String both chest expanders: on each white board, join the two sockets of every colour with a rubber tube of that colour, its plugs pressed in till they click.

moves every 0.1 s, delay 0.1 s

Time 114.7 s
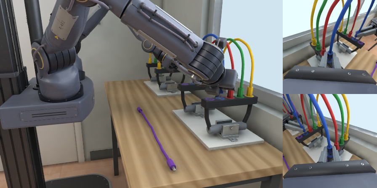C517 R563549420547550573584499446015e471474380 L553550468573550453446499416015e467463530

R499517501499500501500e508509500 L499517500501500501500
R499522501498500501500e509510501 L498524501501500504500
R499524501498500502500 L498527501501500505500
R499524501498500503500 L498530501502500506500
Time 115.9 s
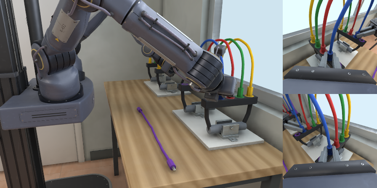C517 R563553420547550573584500446015e472477379 L553553468573550453446500416015e469466529

L499497501500500500500
hold
hold
R498498501500500500500 L498499501
hold
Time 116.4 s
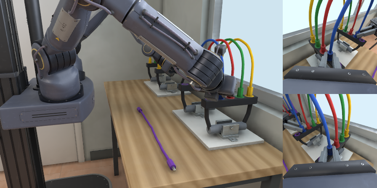C517 R563553420547551572584500446015e472476379 L553553468572550453446500416015e469465529

hold
hold
R498498501500500500512 L498499501500500500512
hold
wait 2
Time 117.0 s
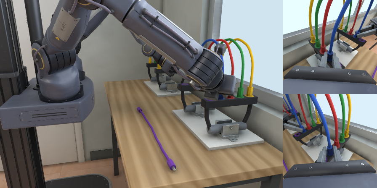C517 R563553421547551572584499446027e472475380 L553553468572550453446500416015e469465529

hold
hold
R499500500 L499500501
R496495495501500499500 L494496504
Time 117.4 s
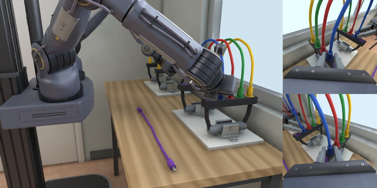C517 R563553420547551572584500446027e472476380 L552553468572550453446500416027e469465529

R492490489500499499513 L488491508500500500513
R483489486496498500500 L486491509505502503500
R475493485490496502500 L488497507511505508500
R470496484487495502500 L488501504514506510500
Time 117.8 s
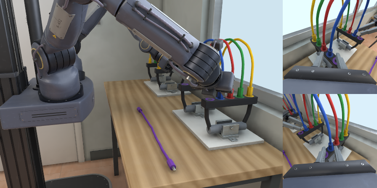C517 R558550416546554571585498447027e469473379 L548551471570555454444502417040e466461531

R470497485487495502500 L487502504514506511500
R470499485486495503500 L485503504514506511500
R471500486486494503500 L484504505515506511500
R472501486486494503500 L482506505515507511500
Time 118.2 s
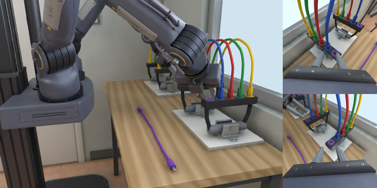C517 R546549409538569562589491455040e462463384 L543552473555574462436509424040e461457528

R472502486485494503500 L480507504514507511500
R471504486484494503500 L478508504514506511500
R471505487484494502500 L476509504515506511500
R473506487484494502500 L475510504515506511500
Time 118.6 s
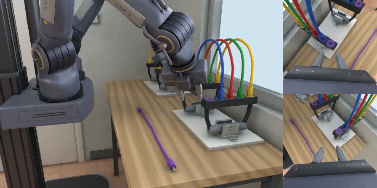C517 R534551403530582548593486466040e456455389 L535555474539589475427514433040e459456523

R474507487484494503500 L474511504515507511500
R475509488483494504500 L474512504515507511500
R476511488482493504500 L473513504515506511500
R479512489483493503500 L473513503514506511500
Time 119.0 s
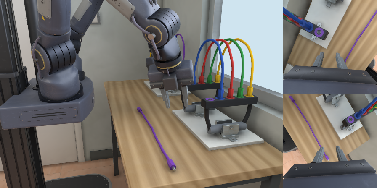C517 R523554397523593529596483478040e451450394 L524560476522597493418515444040e458457516

R481513490483493503500 L473514503513506511500
R482515491482493504500 L473514503513506510500
R485515492481494503500 L474514503513505510500
R488516492481494503500 L475515503513505510500
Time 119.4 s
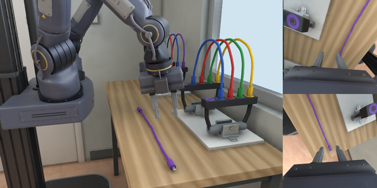C517 R516561392516599506599485493040e451448398 L513566477507599512412512454040e459460508

R491516493482493503500 L478515503512505509500
R494518494482493504500 L479515502512506509500
R497518495482493503500 L481514503511505508500
R500519496482493503500 L484513502511505508500
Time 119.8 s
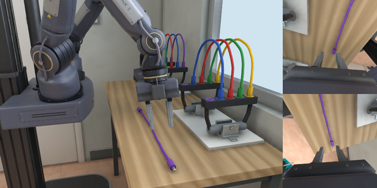C517 R513568390512598482599489506040e457448401 L504573478496595530407507463040e460465500

R504519497482493503500 L486513503510504508500
R508519498481493503500 L490512502510504508500
R511519499482494503500 L493511502509504507500
R508512500487496502500 L495507502506503504500
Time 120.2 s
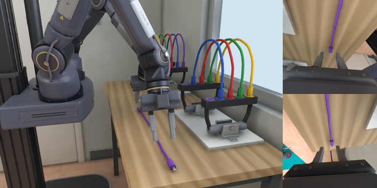C517 R515577388510590458598497518040e472453410 L499579478487589544405501470040e462473493

R503504500 L497503501
L499500501500500500500
hold
R499500500500500500487 L499500502500500500487
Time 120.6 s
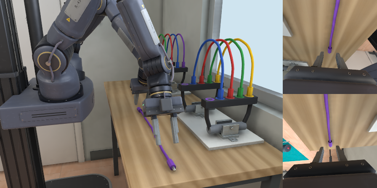C517 R517579388510587451598500520040e479457415 L498580479486587548404500472040e463477490

R501509491 L496508509
R504519480500500499500 L493518519500499500500
R504525480 L493523521
R503523487 L495522514
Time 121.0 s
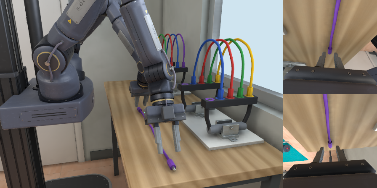C517 R518585383510587451598500520032e482460414 L497585484485587548404500471027e464477491

R500516494 L497516507
R499509498 L498510503
R499503500 L499504501
hold
